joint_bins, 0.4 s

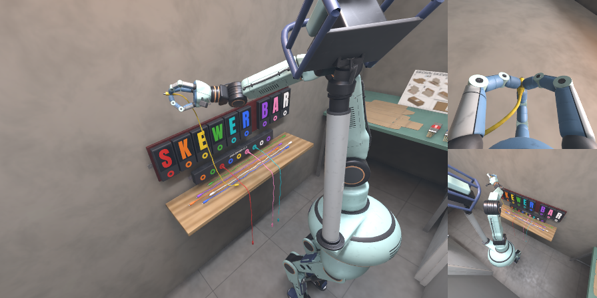R joints -33 2 104 -47 -43 66, 455 433 1429, 45 87 19, 32 -36 88, 7, tips 0 -12 132, 8 5 131, -11 6 132. Torso joints 271. Base. Camera -243 711 1661, 68 -47 -56, -62 -78 -10

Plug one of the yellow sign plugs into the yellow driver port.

123 126 120 146 131 121 19 128 128 128 128 128 128 128 128 128 128 128 128 128
